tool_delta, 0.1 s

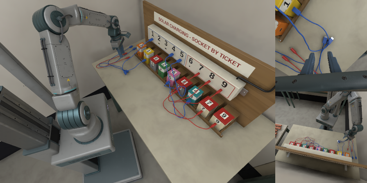R -175 624 796, 9 100 -2, -23 0 -97, 31. Base. Camera 784, -8 80 59, 99 10 0

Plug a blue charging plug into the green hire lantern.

R474516510499500515500 B500500500
